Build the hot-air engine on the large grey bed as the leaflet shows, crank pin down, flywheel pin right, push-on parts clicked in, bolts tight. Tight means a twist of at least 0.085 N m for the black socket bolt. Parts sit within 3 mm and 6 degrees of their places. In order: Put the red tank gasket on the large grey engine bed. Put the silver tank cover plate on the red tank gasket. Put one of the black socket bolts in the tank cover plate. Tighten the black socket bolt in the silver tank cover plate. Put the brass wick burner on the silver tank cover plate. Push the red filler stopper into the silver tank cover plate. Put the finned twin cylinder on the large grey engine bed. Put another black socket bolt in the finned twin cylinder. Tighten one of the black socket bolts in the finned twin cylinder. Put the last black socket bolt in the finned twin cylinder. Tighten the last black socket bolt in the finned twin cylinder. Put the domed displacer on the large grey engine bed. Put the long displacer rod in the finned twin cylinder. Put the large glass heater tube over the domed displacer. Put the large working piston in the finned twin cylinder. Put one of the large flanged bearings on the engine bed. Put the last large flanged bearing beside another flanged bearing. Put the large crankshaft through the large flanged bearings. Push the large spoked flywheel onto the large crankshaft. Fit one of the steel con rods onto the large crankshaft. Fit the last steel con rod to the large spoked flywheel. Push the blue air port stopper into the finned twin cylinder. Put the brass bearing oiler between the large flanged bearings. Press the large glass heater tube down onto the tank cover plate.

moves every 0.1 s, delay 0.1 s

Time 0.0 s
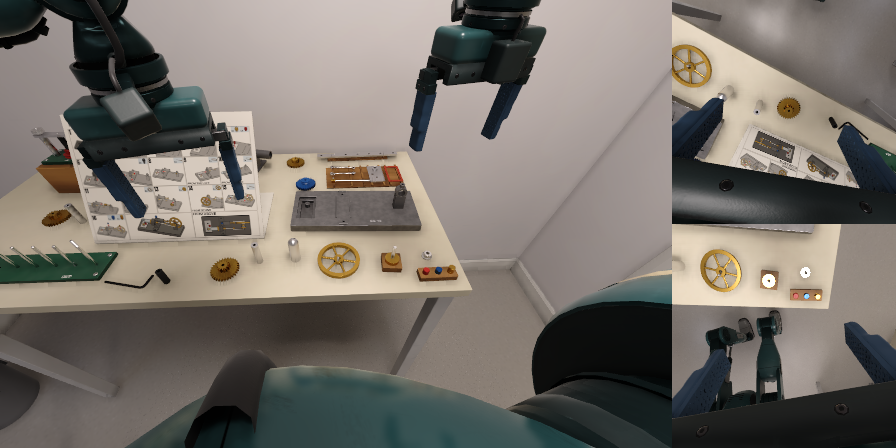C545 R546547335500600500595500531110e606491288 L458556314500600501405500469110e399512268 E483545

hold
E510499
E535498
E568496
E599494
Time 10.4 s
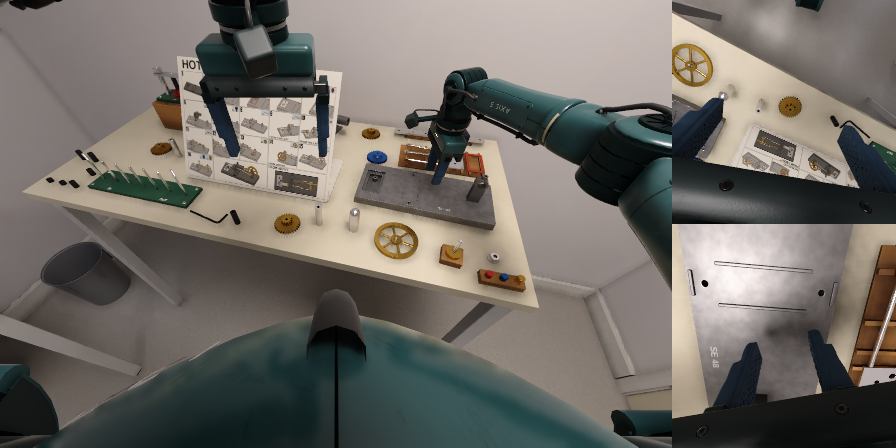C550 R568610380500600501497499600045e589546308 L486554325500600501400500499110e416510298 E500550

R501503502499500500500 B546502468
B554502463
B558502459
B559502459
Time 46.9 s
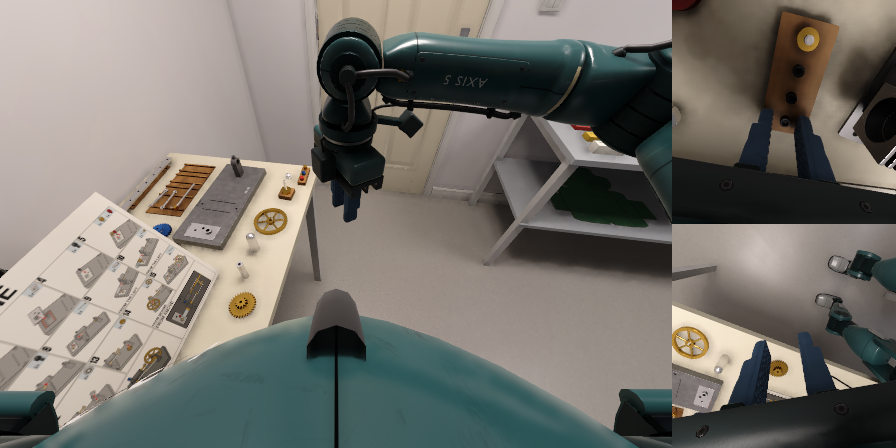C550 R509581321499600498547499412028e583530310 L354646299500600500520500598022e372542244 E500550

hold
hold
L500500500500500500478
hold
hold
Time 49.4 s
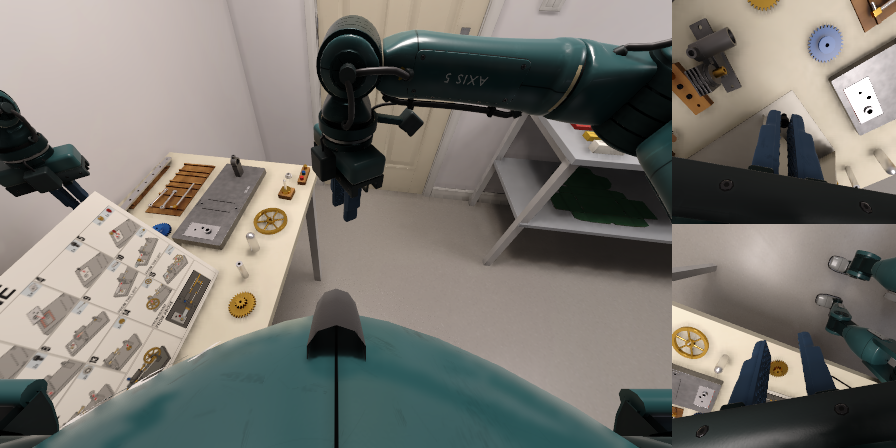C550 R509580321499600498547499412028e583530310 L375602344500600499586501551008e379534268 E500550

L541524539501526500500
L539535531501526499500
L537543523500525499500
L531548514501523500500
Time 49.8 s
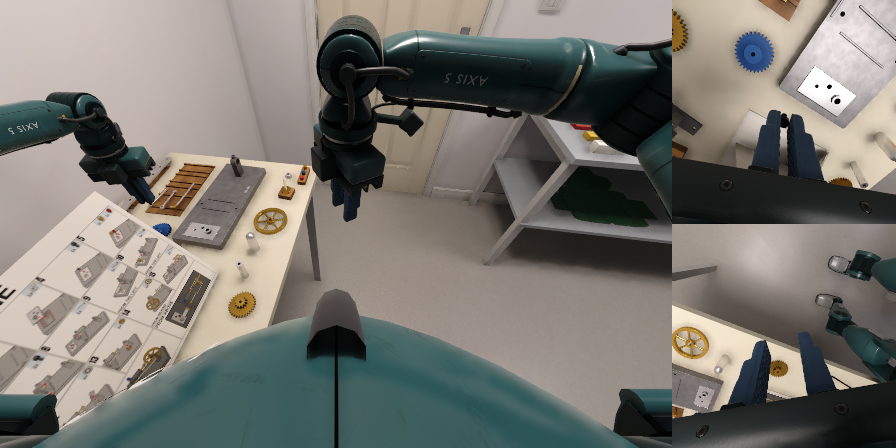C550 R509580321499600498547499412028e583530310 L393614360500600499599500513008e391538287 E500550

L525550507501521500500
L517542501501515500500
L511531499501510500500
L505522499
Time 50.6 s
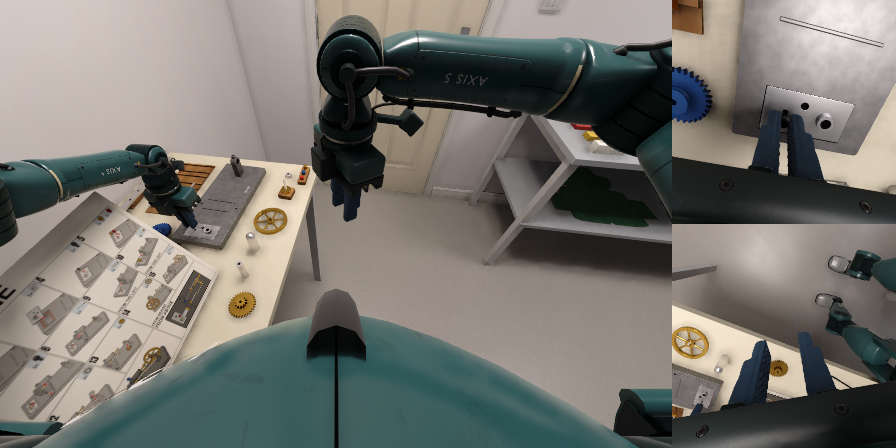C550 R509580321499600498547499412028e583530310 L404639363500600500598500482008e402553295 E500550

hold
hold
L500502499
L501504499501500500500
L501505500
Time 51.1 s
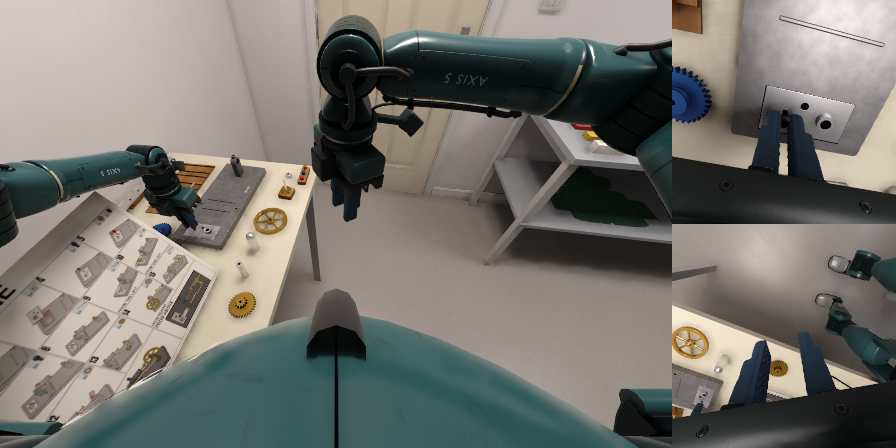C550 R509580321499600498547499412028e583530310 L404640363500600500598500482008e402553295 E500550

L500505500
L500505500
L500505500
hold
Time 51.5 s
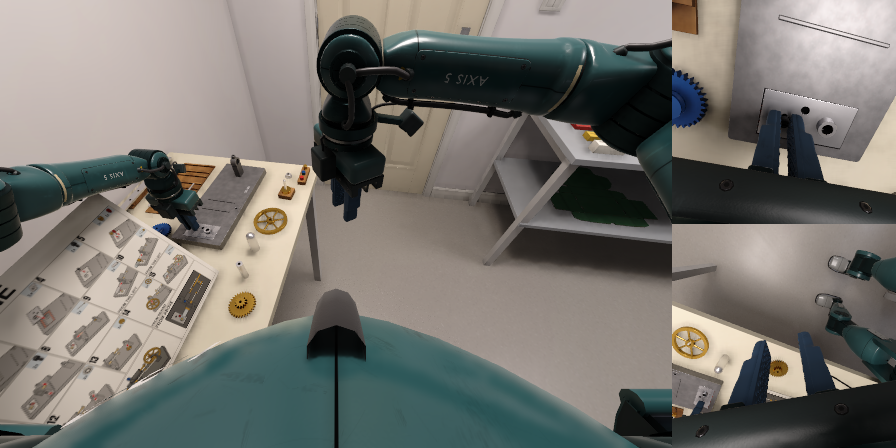C550 R509580321499600498547499412028e583530310 L404642363500600501598500482008e402554295 E500550

hold
hold
hold
L500502500500525500500
L500502500500550500500
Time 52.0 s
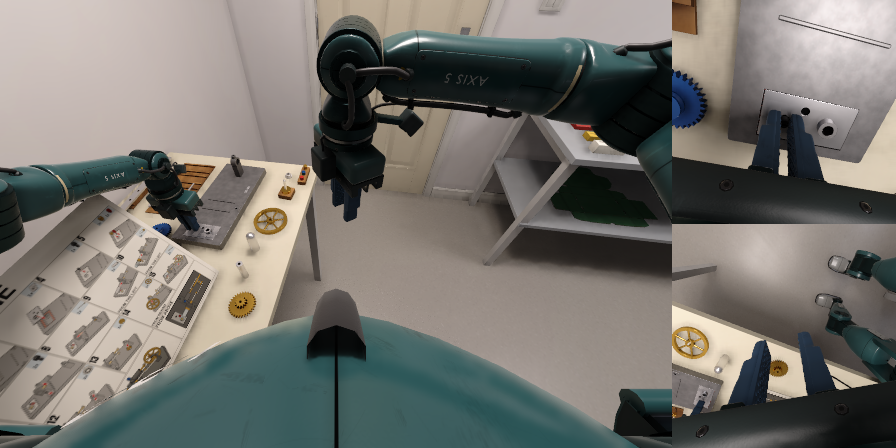C550 R509580321499600498547499412028e583530310 L404642363500600501597500477008e402554295 E500550

L500502500500558500500
L500502500500559500500
L500502500501559500500
L500502500501559500500
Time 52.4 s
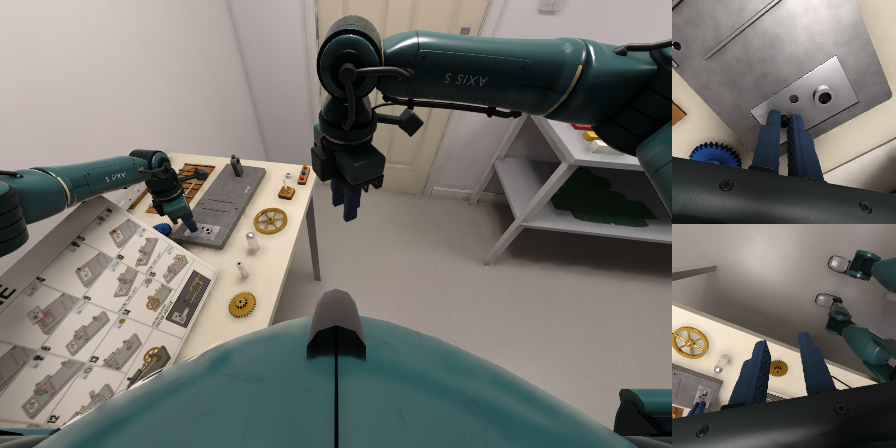C550 R509580321499600498547499412028e583530310 L404643363500600500544500410008e402556295 E500550

L500502500500559501500
L500502500500551501510
L500502500500510500505
L500502500500466500500e501497502
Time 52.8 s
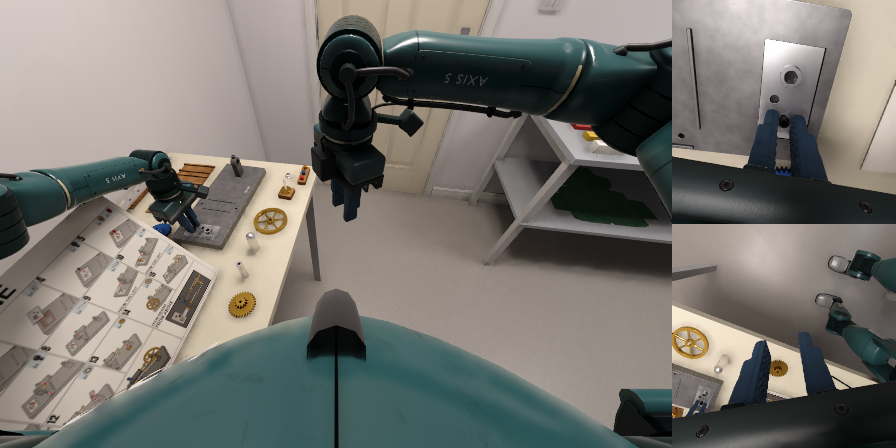C550 R509580321499600498547499412028e583530310 L404643363500600500472500404016e402556294 E500550

L500500500500445500500
L500499500500441500500
L499501500500442500500
L500501500500442500500
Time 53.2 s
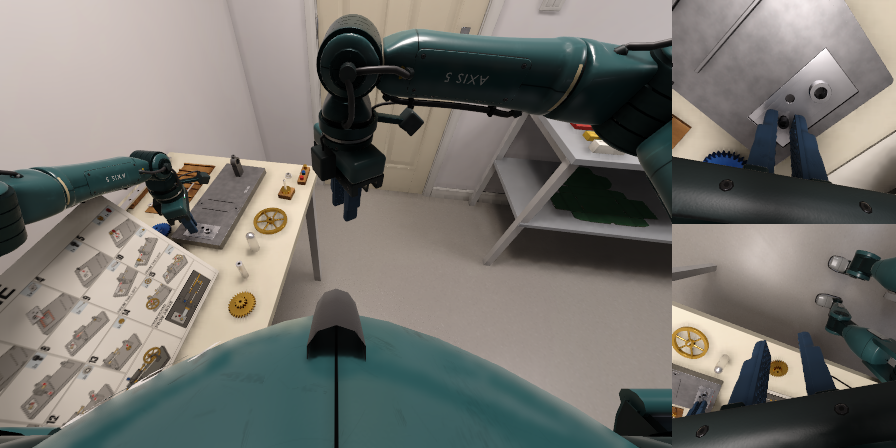C550 R509580321499600498547499412028e583529310 L404643363500600501550501414013e402555295 E500550

L501501500500441499500
L500501500500449499486
L499501500500491500500
L500500500500536501500
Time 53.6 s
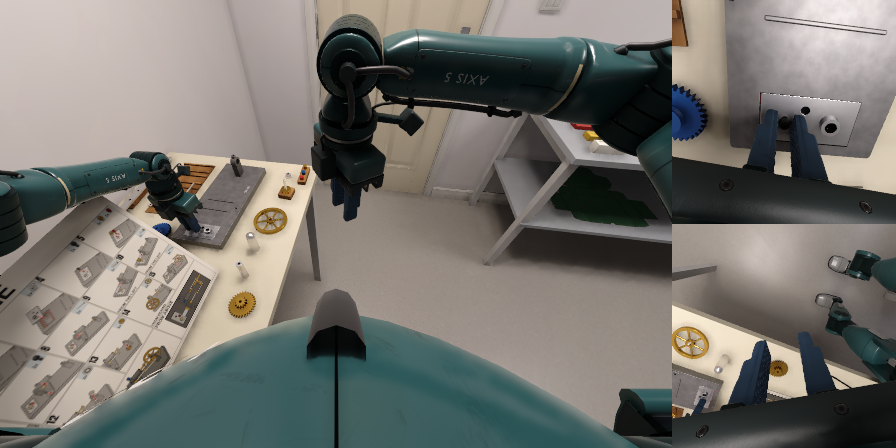C550 R509580321499600498547499412028e583529310 L404643363500600501596500471010e402555295 E500550

L500500500500556500500
L500500500500558500500
L500500500501558500500
L500500500500559500500e501498501
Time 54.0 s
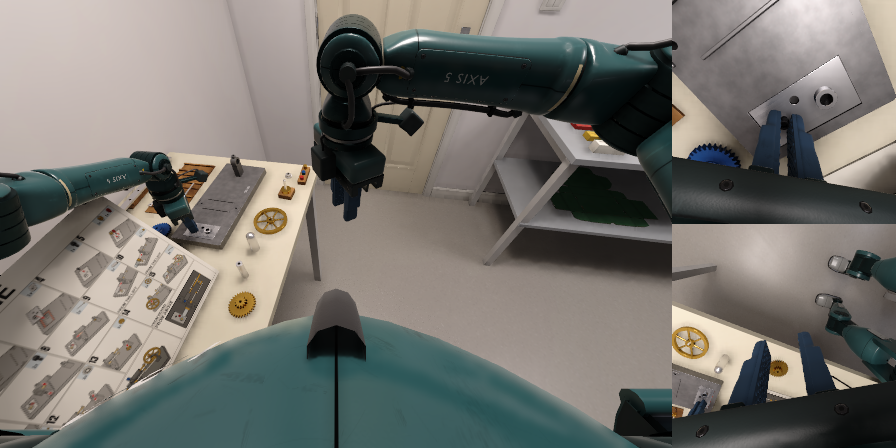C550 R509580321499600498547499412028e583529310 L404643363500600500545500410008e402556295 E500550

L500500500500559500500
L500500500500551500510
L500500500500509500505
L500500500500464500500
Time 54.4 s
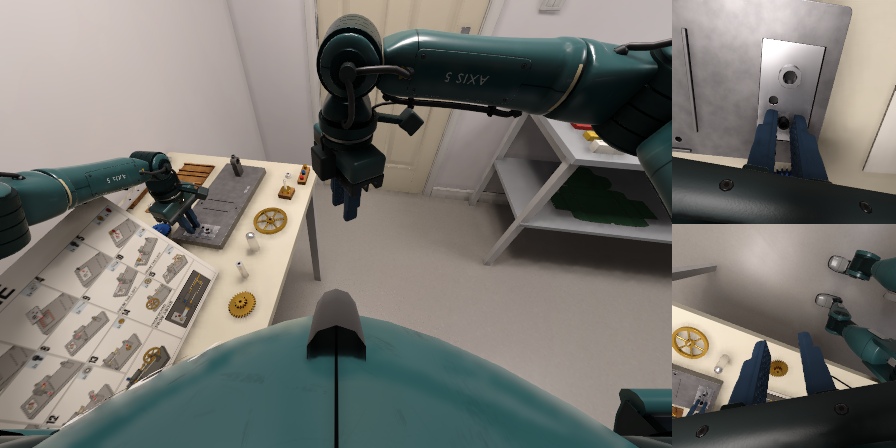C550 R509580321499600498547499412028e583529310 L404643363500600500472500404017e402556295 E500550

L500500500500445500500
L500500500500442500500
L500500500500442500500
L500500500500441500500
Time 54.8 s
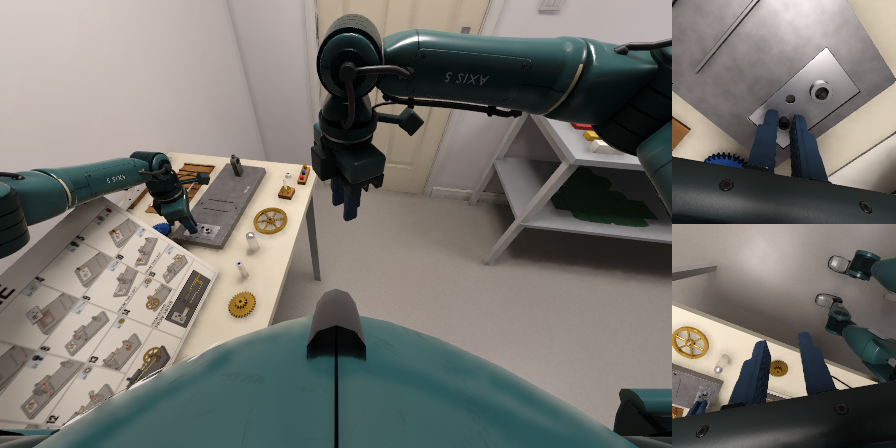C550 R509580321499600498547499412028e583529310 L404643363500600501550500414013e402556295 E500550

L500500500500442500500
L500500500500450500487
L500500500500491500500
L500500500500535500500e501499501
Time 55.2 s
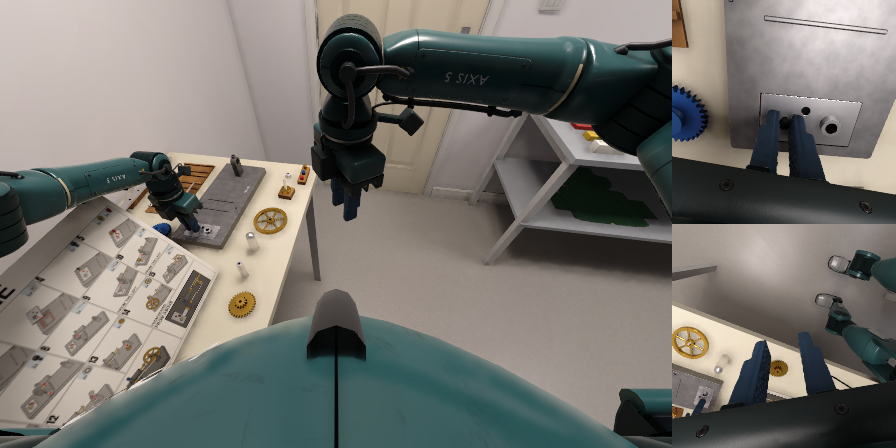C550 R509580321499600498547499412028e583529310 L404643363500600501595500470009e402556295 E500550

L500500500500555500500
L500500500500558500500
L500500500500559500500
L500500500500559500500
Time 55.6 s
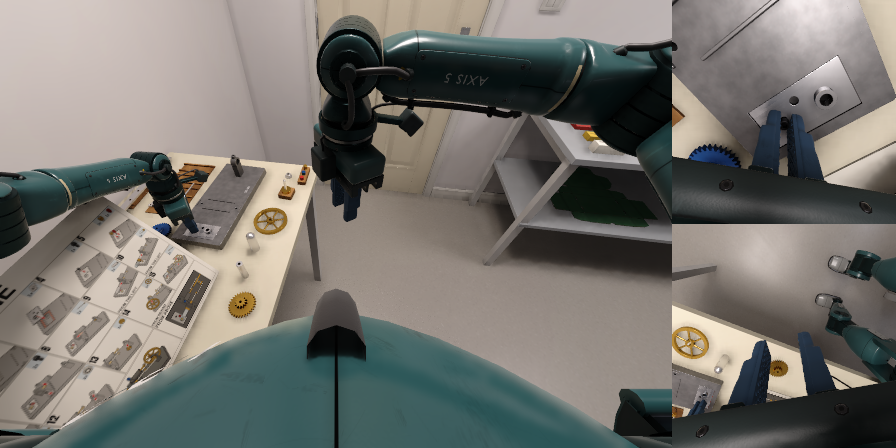C550 R509580321499600498547499412028e583530310 L404644363500600500544500410008e402556295 E500550

L500500500500558500500
L500500500501550500510
L500500500501509500505
L500500500500464500500
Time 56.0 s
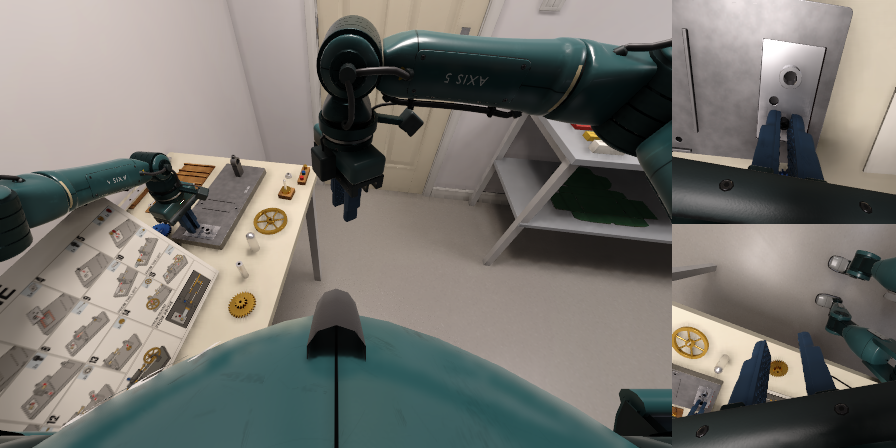C550 R509580321499600498547499412028e583530310 L404644363500600501472501404013e402557294 E500550

L500500500499445500500e502497502
L500500500499442500500
L500499501500441500500
L500499500500441500500
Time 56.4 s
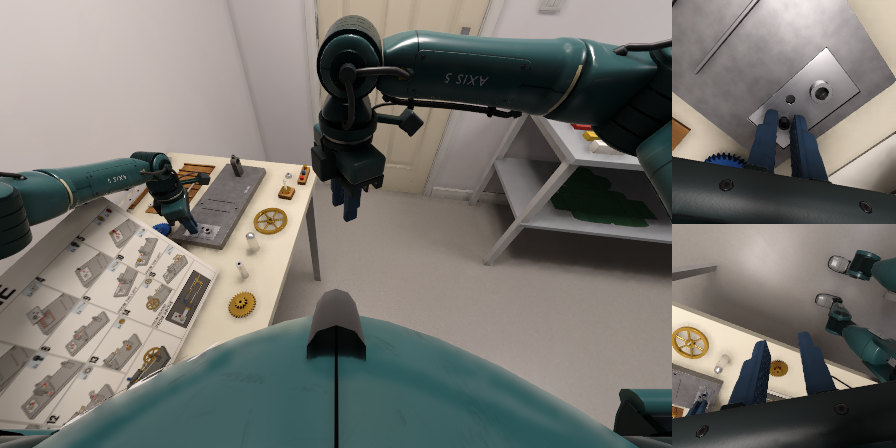C550 R509580321499600498547499412028e583530310 L404644363500600500550500414013e403556295 E500550

L500500500500441500500
L500500500500449500486
L500500500500492500500
L500500500500536500500
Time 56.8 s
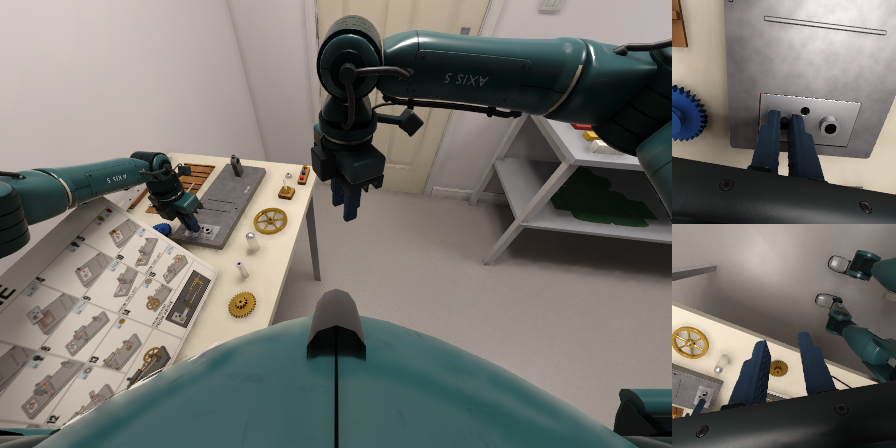C550 R509580321499600498547499412028e583530310 L404644363500600501596500470009e402556295 E500550

L500500500500555500500e501498501
L500500500500558500500
L500500500501558500500
L500500500501558500500
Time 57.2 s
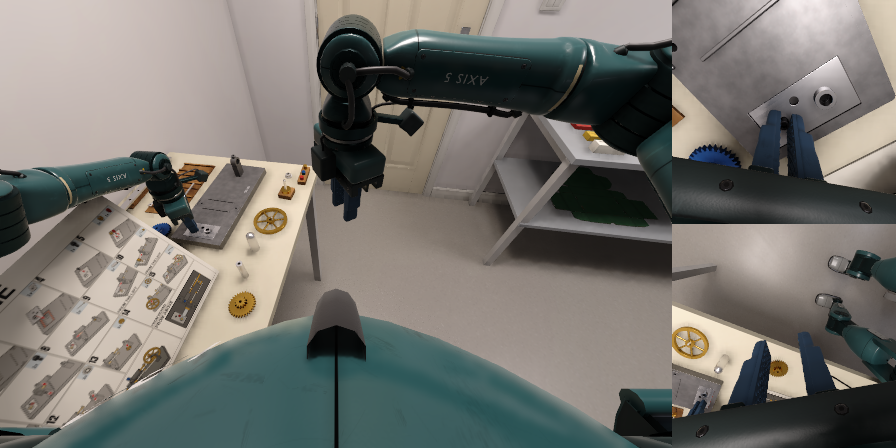C550 R509580321499600498547499412028e583530310 L404643363500600500544500410008e403556295 E500550

L500500500500559501500
L500500500500551501510
L500500500500508500505
L500500500500464500500
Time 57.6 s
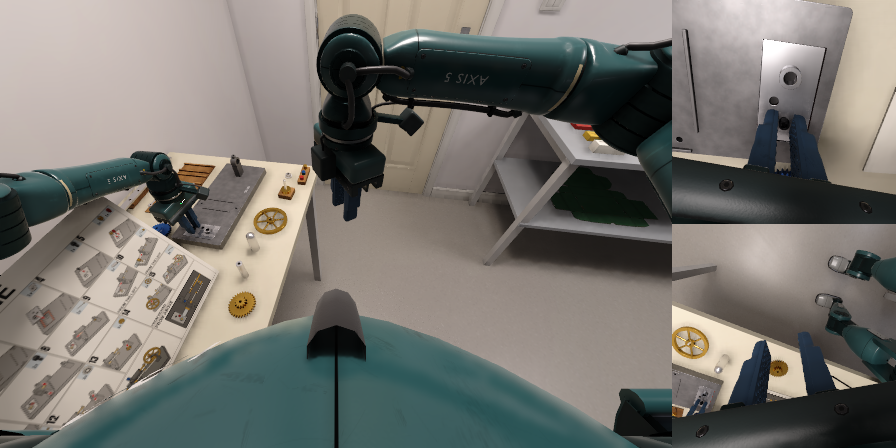C550 R509580321499600498547499412028e583529310 L404643363500600500472500404016e402556295 E500550

L500500500500445500500
L500500500500446500500
L500500500500466500500
L500500500500488500500
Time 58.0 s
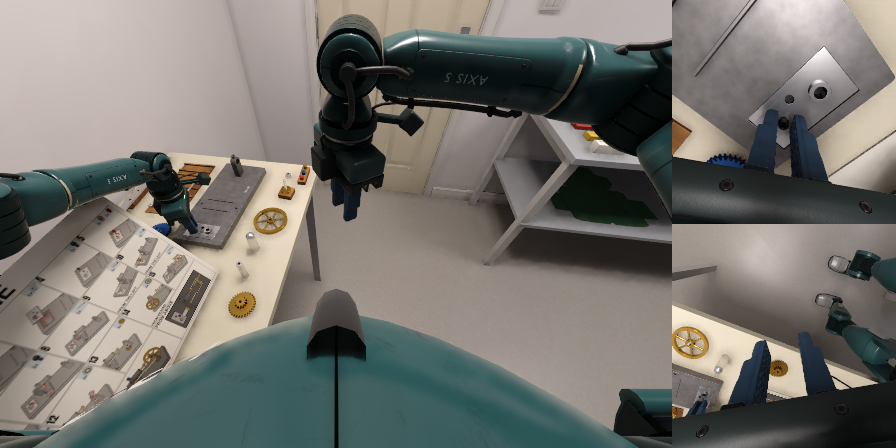C550 R509580321499600498547499412028e583529310 L404644363500600500543500410013e402556295 E500550

hold
hold
L500500500500476500500
L500500500500450500500e501496502
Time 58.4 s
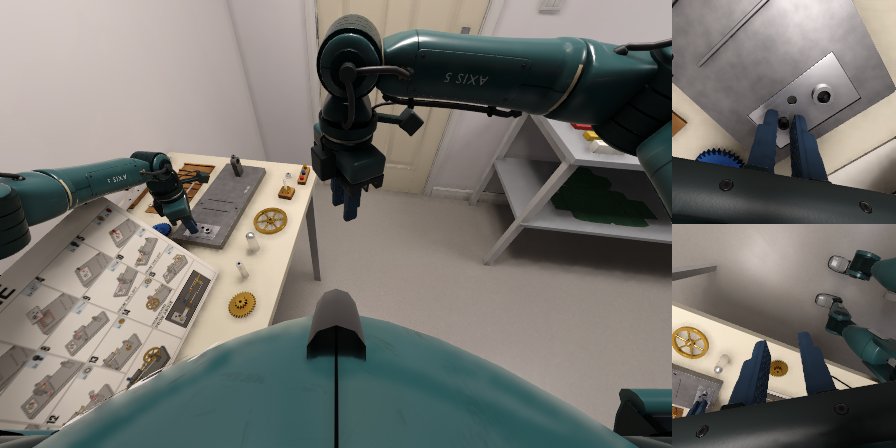C550 R509580321499600498547499412028e583529310 L404644363500600500552500415013e402556295 E500550

L500500500500443500500
L500500500500450500486
L500500500500491500500
L500499501500536500500
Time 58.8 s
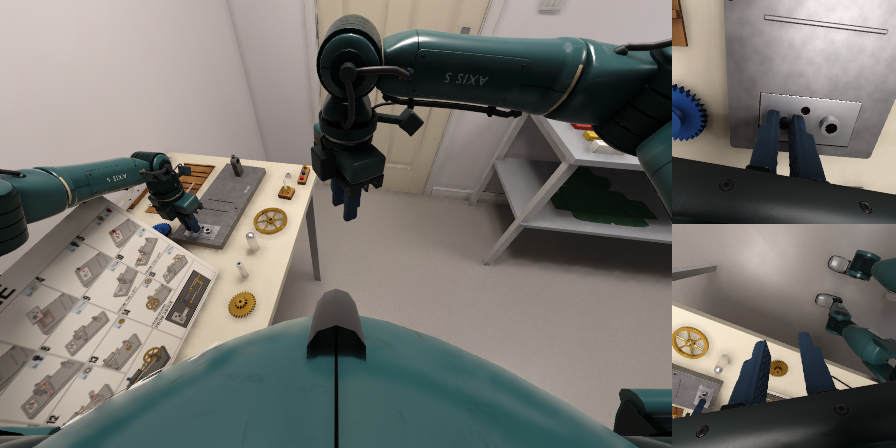C550 R509580321499600498547499412028e583529310 L404644363500600500596500471009e403555295 E500550

L500499500500555500500
L500499500501559500500
L500499500500559500500
L500499500500558500500
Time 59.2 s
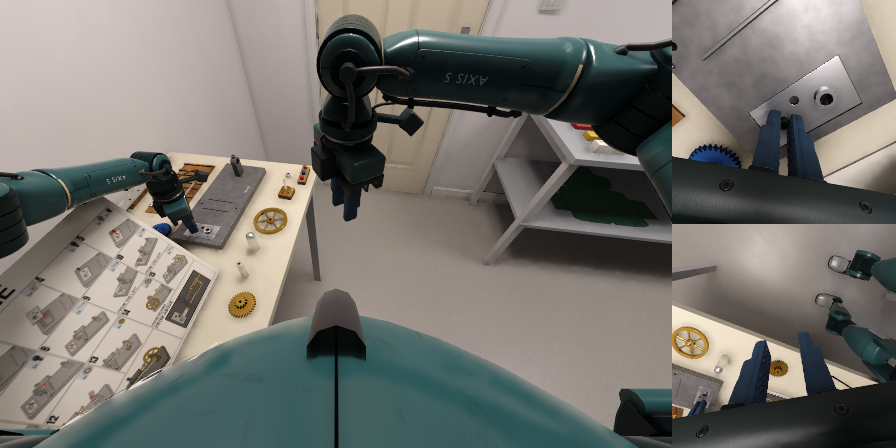C550 R509580321499600498547499412028e583529309 L404644363500600501544501410008e402556294 E500550

L500499500500558500500
L500499500500551500510
L500499500500509500505
L500500500500464500500e501496501
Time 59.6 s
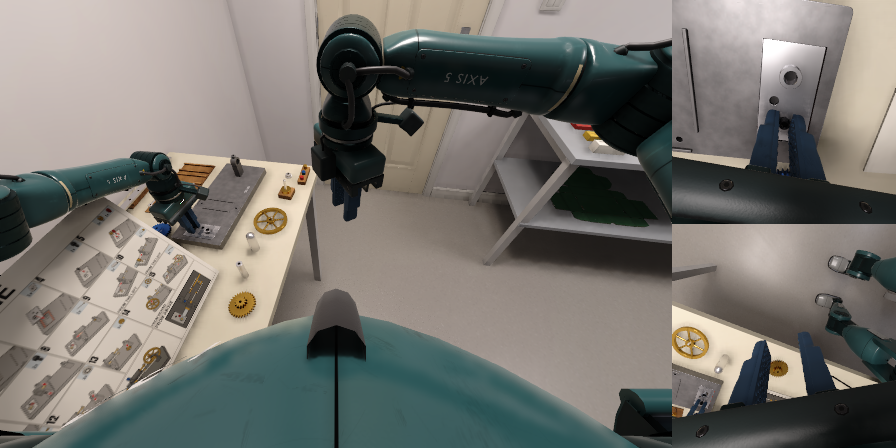C550 R509580321499600498547499412028e583529310 L404643363500600501472501404015e402557294 E500550

L500501500500445500500
L500500500500442500500
L500500500500442499500
L500500500500441499500
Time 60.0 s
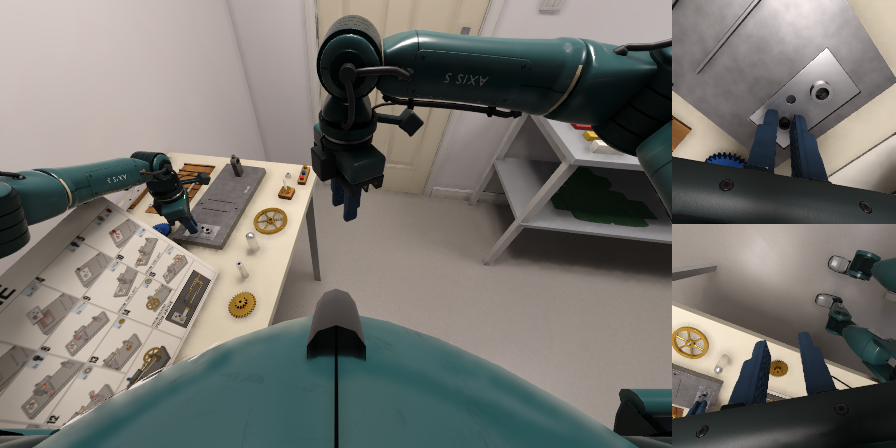C550 R509580321499600498547499412028e583530310 L404644363500600501550501414013e402556295 E500550

L500500499499442500500
L500500500499450500486
L500500500500491500500
L500500500500536500500
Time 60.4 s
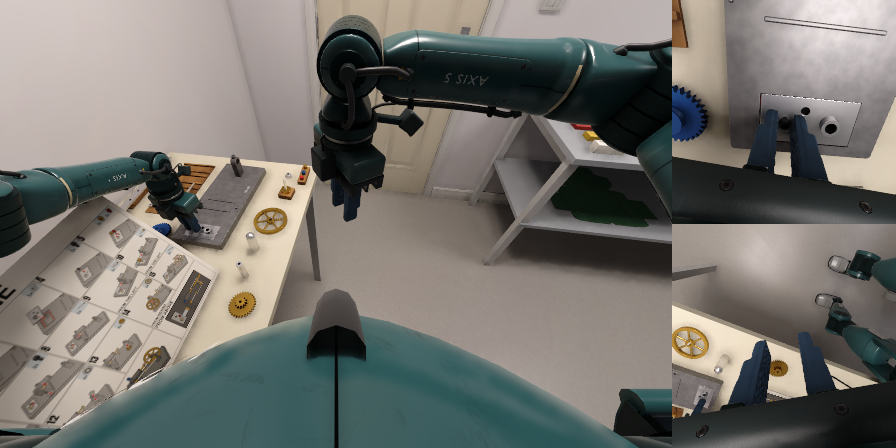C550 R509580321499600498547499412028e583530310 L404643363500600500596500471013e403556295 E500550

L500500500500555500500
L501500500501558500500
L500500500501558500500e499498500
L500500500500559500500
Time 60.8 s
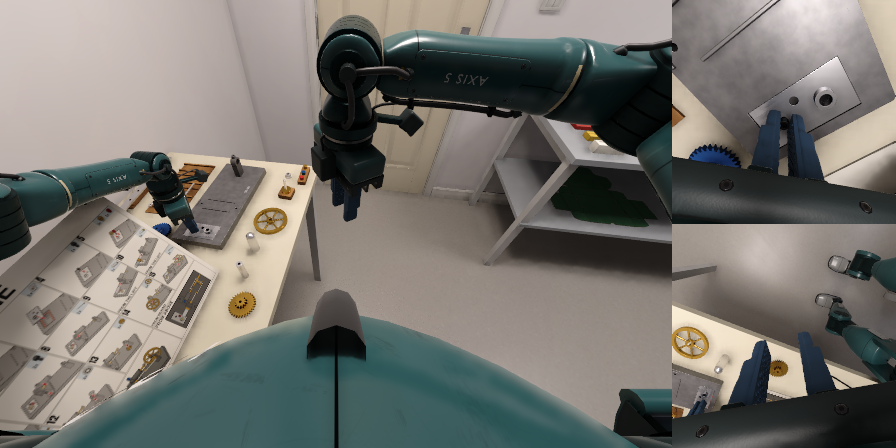C550 R509580321499600498547499412028e583530310 L404644363500600501544501410008e402557295 E500550

L500500500500558500500
L500500500500550500505
L500500500500509500500
L500500500500465500500
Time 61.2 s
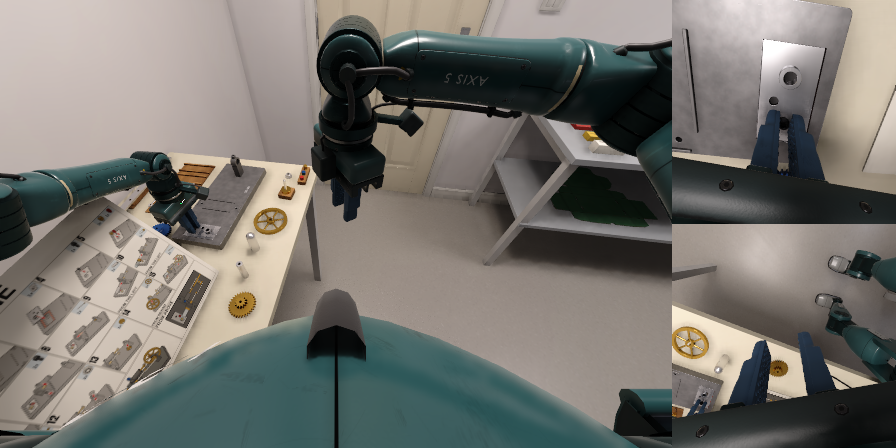C550 R509580321499600498547499412028e583530310 L404644363500600500472500404013e402557295 E500550

L500500500500445500500
L500500500500441500500
L499500500500441500500
L499500500500441500500
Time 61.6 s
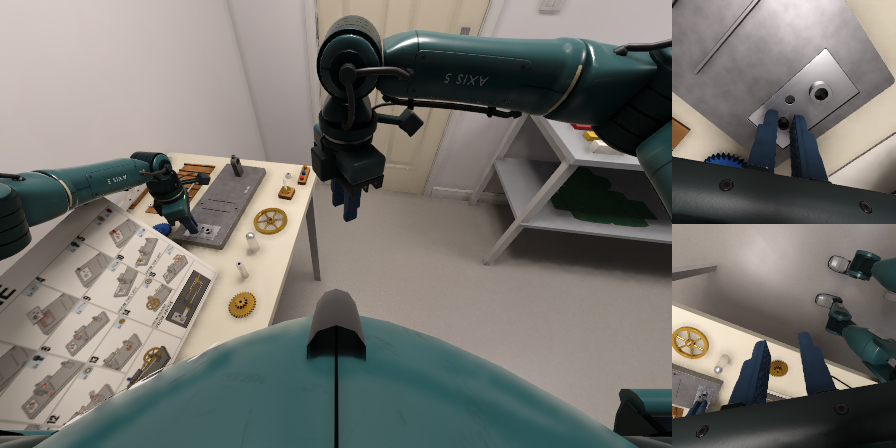C550 R509580321499600498547499412028e583530310 L404644363500600501551500414013e402557295 E500550

L500500500500442500500e501496503
L501500500500450500487
L501499500500492500500
L500500500500536500500
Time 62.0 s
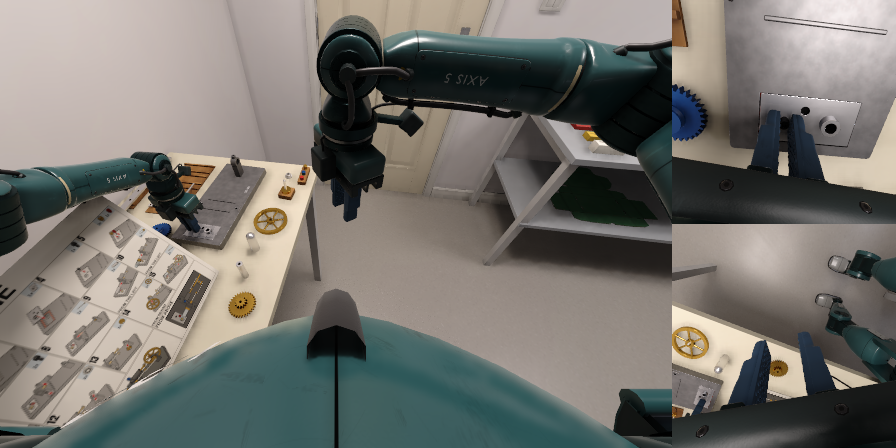C550 R509580321499600498547499412028e583530310 L404644363500600501596501470009e402555295 E500550

L500500500500555500500
L500500500500558500500
L500500500500558500500
L500500500500559500500
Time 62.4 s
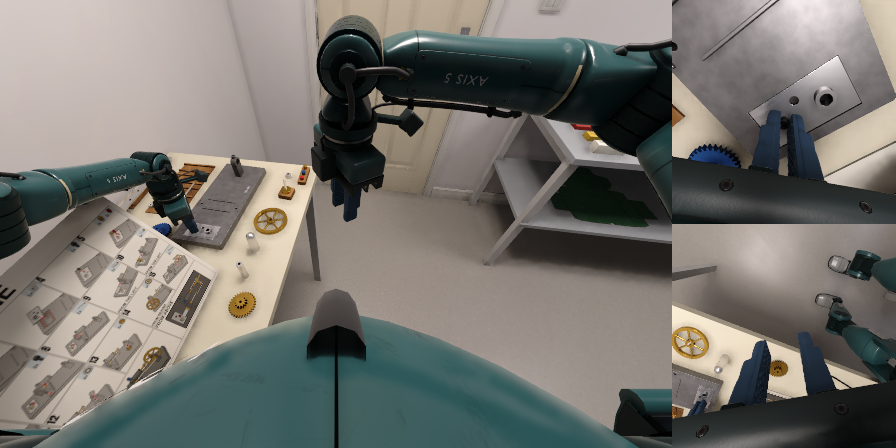C550 R509580321499600498547499412028e583530310 L404644363500600500544500410009e402556295 E500550

L500500500500559500500
L500500500500550500510
L500500500500509500505
L500500500500464500500
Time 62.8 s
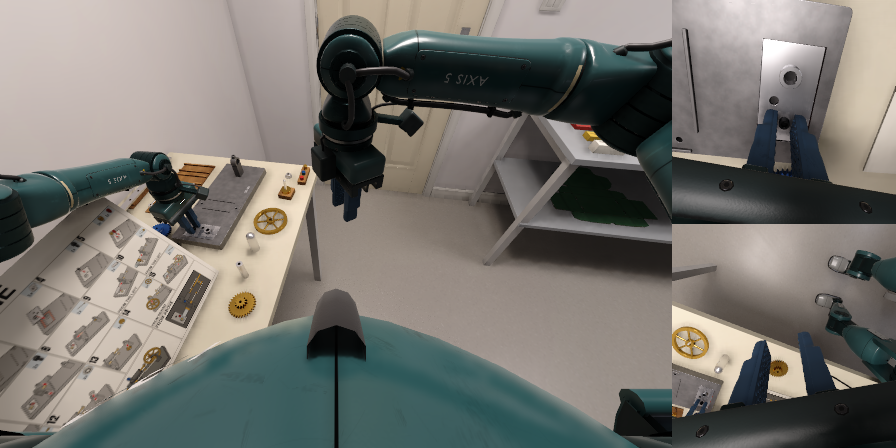C550 R509580321499600498547499412028e583530310 L404644363500600500472500404018e402557295 E500550

L500500500500445500500e500495501
L500500500500441500500
L500499500500441500500
L500500500500442500500
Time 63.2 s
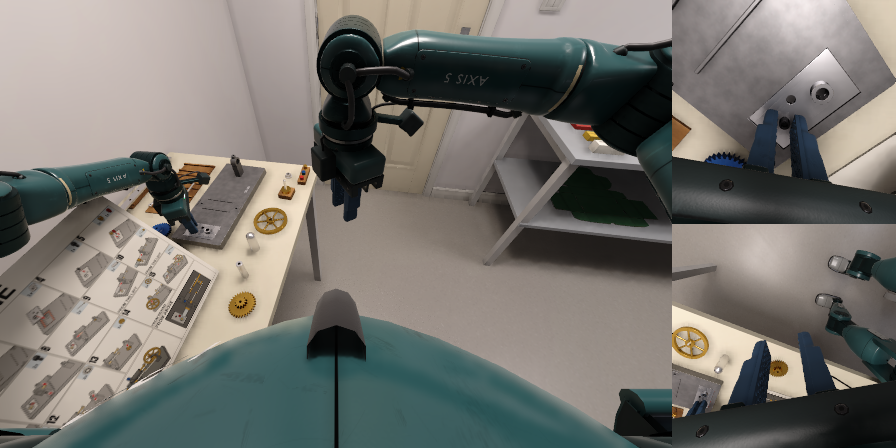C550 R509580321499600498547499412028e583530310 L404644363500600501550500414014e402556295 E500550

L500500500500441500500
L500500500500449500486
L500500500500492500500
L500500500500536500500
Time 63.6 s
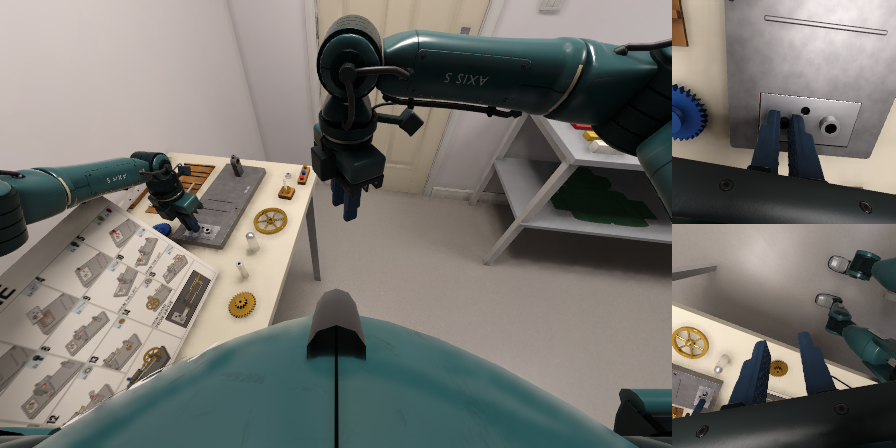C550 R509580321499600498547499412028e583530310 L404644363500600501596500471009e402555295 E500550

L500500500500555500500
L500500500500559500500
L500500500500559500500
L500500500500558500500
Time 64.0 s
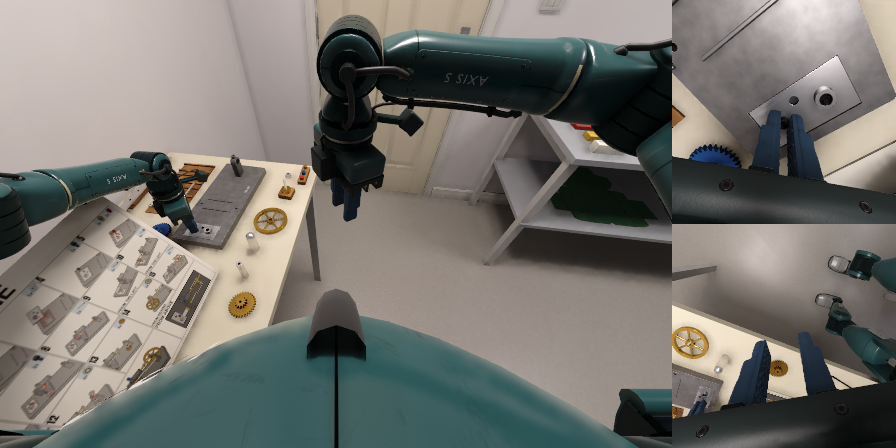C550 R509580321499600498547499412028e583530310 L404644363500600500544500410008e402556295 E500550

L500500500500559500500
L500500500501554500500e500497502
L500500500501533500500
L500500500500512500500
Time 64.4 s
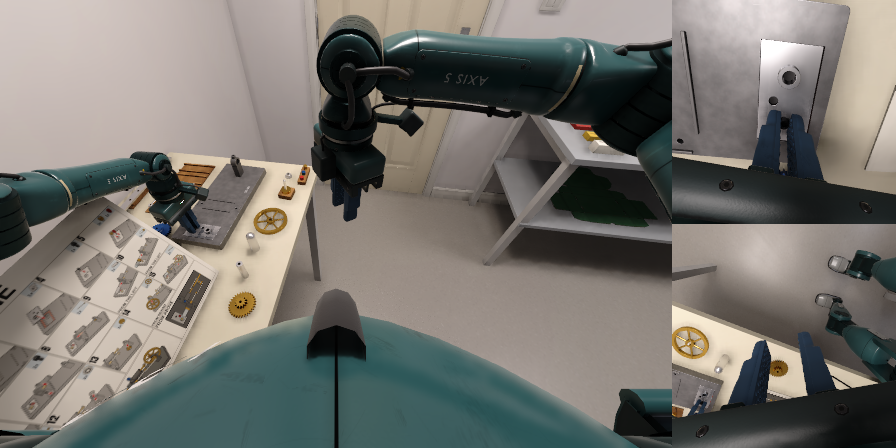C550 R509580321499600498547499412028e583530310 L404644363500600501465501406008e402557295 E500550

hold
hold
L500500500500475500510
L500500500500450500505
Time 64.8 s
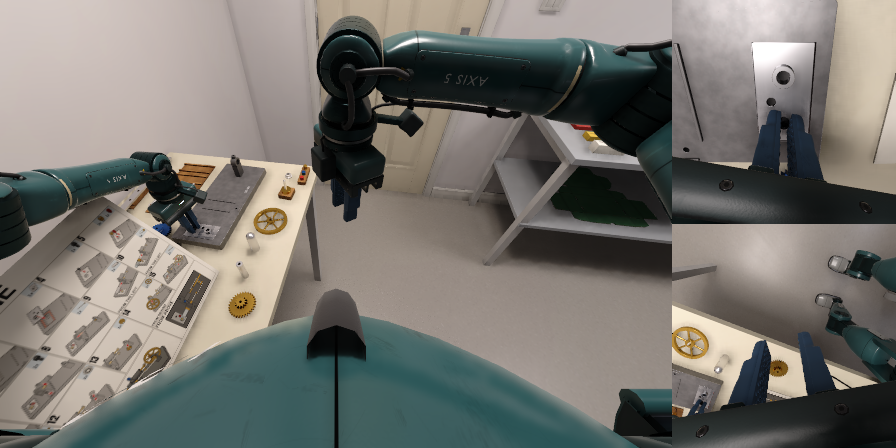C550 R509580321499600498547499412028e583530310 L404644363500600501465501406008e402556295 E500550

L500500500500441500500
L500500500499441500500
L500500500499442500500
L500500500500442500500
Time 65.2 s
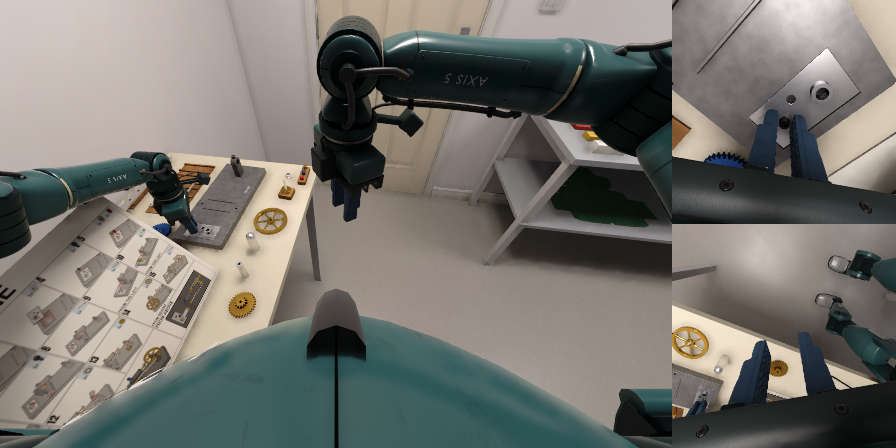C550 R509580321499600498547499412028e583530310 L404644363500600500550500414013e403556295 E500550

L500500500500441500500
L500500500500449500487
L500500500500491500500
L500500500500536500500
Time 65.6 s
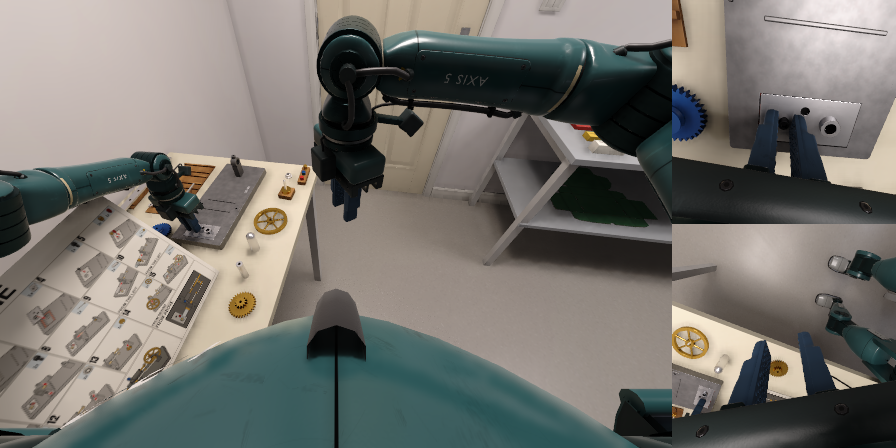C550 R509580321499600498547499412028e583530310 L404644363500600501596500471009e403556295 E500550

L500500500500555500500
L500500500500559500500
L500500500501559500500
L500500500501558500500
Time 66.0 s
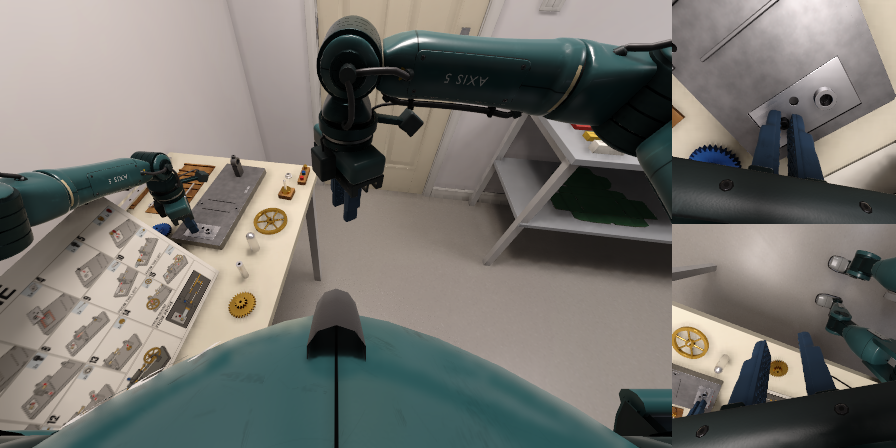C550 R509580321499600498547499412028e583530310 L404644363500600500544500410008e403557295 E500550

L500500500500559500500
L500500500500550500510
L500499500500509500505e500496501
L500500500500464500500
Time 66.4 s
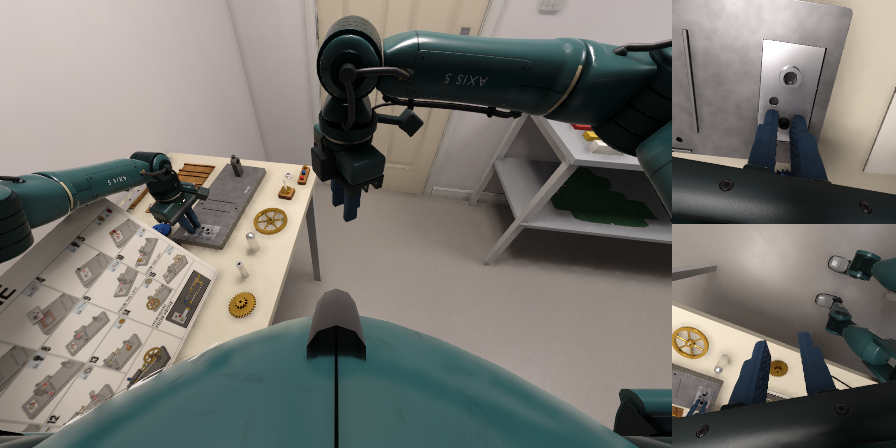C550 R509580321499600498547499412028e583530310 L404644363500600500472501404017e402557294 E500550

L500500501500445500500
L500500500500441500500
L500500500500441500500
L500500500499442500500
